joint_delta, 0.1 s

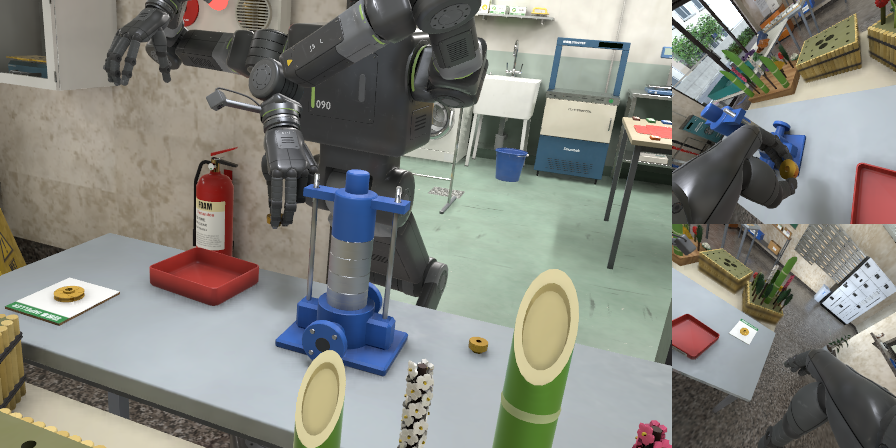R joints 116 96 -72 140 -86 91 -136, 291 -340 323, 0 0 -100, 100 0 0, 96, tips 15 -12 123, 21 106 124, 4 106 125, -13 107 122, -28 104 102. L joints 120 13 -123 114 83 -86 145, 425 92 158, 0 0 -100, -66 -75 0, 18, tips 16 -29 124, 23 -64 125, 6 -61 124, -10 -43 56, -22 -42 51. Torso joints 277. Base. Camera 1181 615 455, -83 -46 -31, -50 86 7

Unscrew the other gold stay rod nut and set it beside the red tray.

R498502498500498497499500 L409501476499389518515485t502480493i498512496m500507497r500500500l500500500 T501 B500500500
